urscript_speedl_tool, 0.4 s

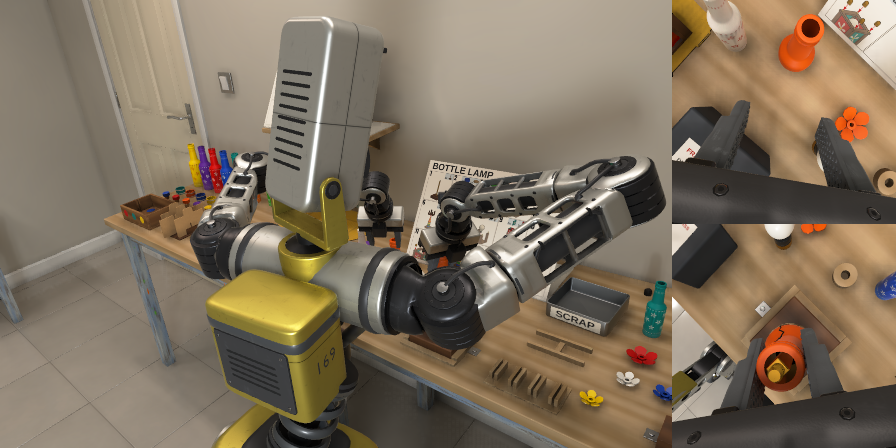R 169 580 953, -12 91 40, 96 0 27, 30. L 65 625 1177, 9 91 41, 98 0 -21, 58. Base. Camera 770, -4 43 90, 99 10 0

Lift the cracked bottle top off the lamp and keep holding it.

speedl(in_tool([0.000, 0.000, 0.000, 0.00, 0.00, 0.00]), a=5) # right
rq_move(199) # right
speedl(in_tool([-0.031, 0.023, 0.043, 0.00, 0.00, 0.00]), a=5) # left
rq_move(121) # left
set_base([0.000, 0.000, 0.000])
